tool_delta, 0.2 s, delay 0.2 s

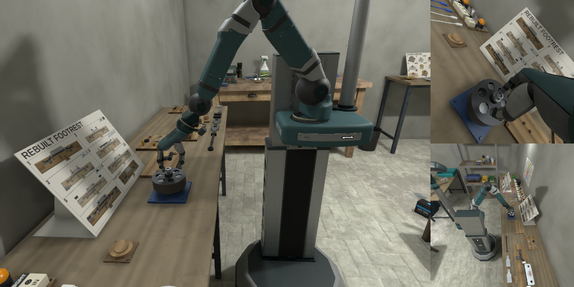R -167 403 764, 0 100 0, -98 0 -20, 24, tips 15 21 124, 15 75 126, 7 44 74. Base. Camera 508, -2 39 92, 100 4 0

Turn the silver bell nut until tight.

R492490500500500501485t500500500i500492499m500500500 B500500500
